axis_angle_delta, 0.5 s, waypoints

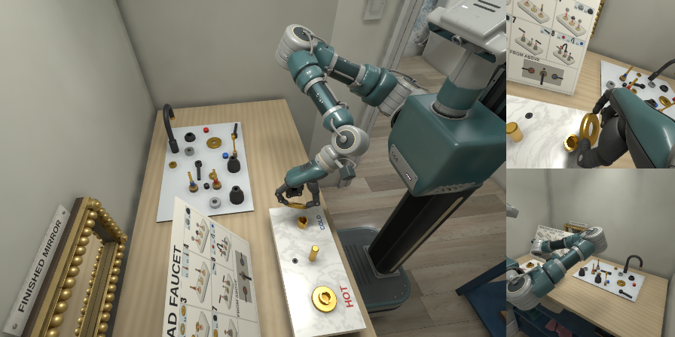R 411 68 123, 7 27 -96, 97 -25 0, 30, tips 16 17 110, 15 78 111, 6 45 63, -10 43 56, -22 42 51. Base. Camera 566 456 717, -7 -67 -74, -99 12 -2

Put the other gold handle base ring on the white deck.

position: -0.5 1.0 -0.9; rotation: -0.96 0.29 0.00 17.5; gripper: 1.5; thumb: 0.0 1.1 -0.3; index: 0.1 -1.1 -0.2; middle: 0.0 0.0 0.0; ring: 0.0 0.0 0.0; little: 0.0 0.0 0.0
base: 0.0 0.0 0.0
